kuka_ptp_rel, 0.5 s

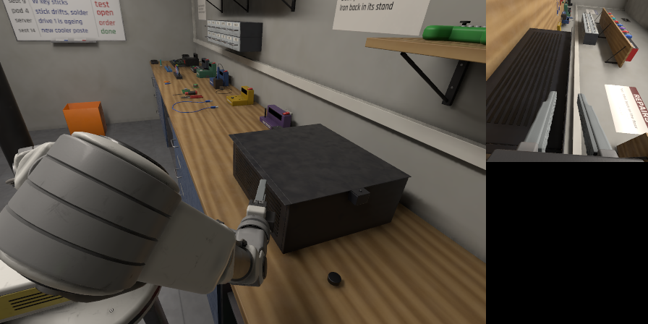R joints 73 65 42 127 68 52 -81, 434 19 169, 52 86 -2, 1 1 100, 33. Torso joints 393. Camera 184 -477 562, 32 81 -49, 94 -35 3

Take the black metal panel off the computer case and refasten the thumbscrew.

PTP_REL {A1 -0.57, A2 0.69, A3 0.62, A4 0.04, A5 1.44, A6 -0.80, A7 -1.07}
GRIP(27.4)
